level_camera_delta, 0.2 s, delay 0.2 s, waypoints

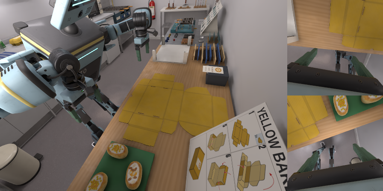R -258 377 362, 0 100 0, -44 0 -90, 110. L -34 374 814, 1 100 -1, -44 0 -90, 110. Base. Camera 533, -6 67 74, 100 9 0

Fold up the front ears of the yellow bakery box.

R499499501 L499500500500500501500 B572508567
